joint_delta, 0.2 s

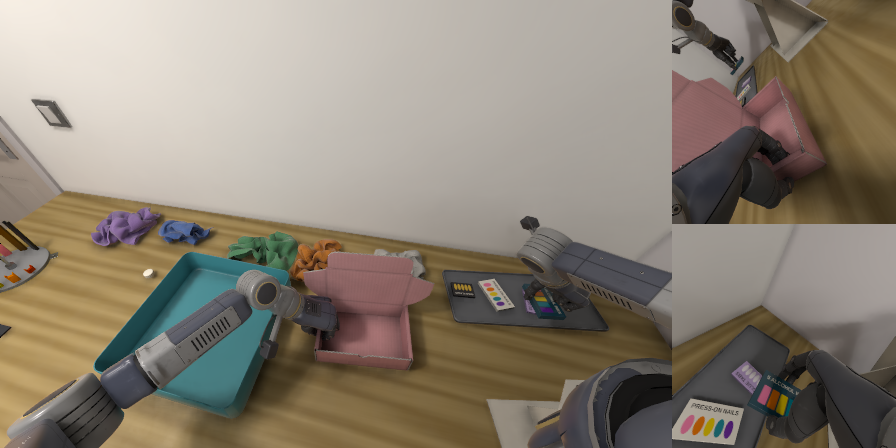R joints 83 86 -114 90 48 -80 127, 375 -572 116, 11 -5 -99, -26 -97 2, 51, tips 15 13 124, 23 79 125, 6 79 125, -10 42 56, -22 41 51. L joints 27 46 -85 81 73 -59 -57, 422 -36 32, 10 -2 -100, 17 99 -1, 5, tips 12 -34 123, 23 -53 125, 7 -55 125, -10 -43 56, -22 -42 51. Torso joints 631. Base. Head -10 43. Camera 115 -17 697, 71 -13 -69, -18 -98 0

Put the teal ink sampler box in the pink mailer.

R511509482609481470520485t500511499i500495500m499494499r500499501l500500500 L500499500499500501499495t502491497i499504499m499507497r500501500l500500500 B500500500 E500500
